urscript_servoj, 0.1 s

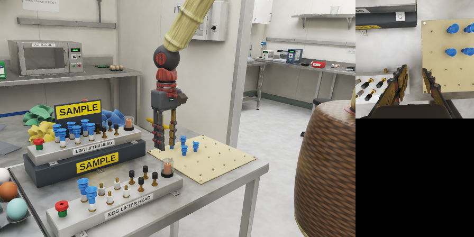R joints -30 32 36 81 0 32 26, 541 293 959, -2 -1 -100, 7 -100 1, 39. Torso joints 411. Base. Camera -159 793 1319, 75 -59 -31, -60 -80 5
servoj([-0.5195, 0.5653, 0.6281, 1.4139, 0.0013, 0.5545, 0.4469])
rq_move(179)
set_torso([0.411])
set_base([0.000, 0.000, 0.0000])

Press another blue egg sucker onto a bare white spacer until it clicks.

servoj([-0.4283, 0.5551, 0.6394, 1.4283, -0.0093, 0.5282, 0.3648])
set_base([0.000, 0.000, 0.0002])
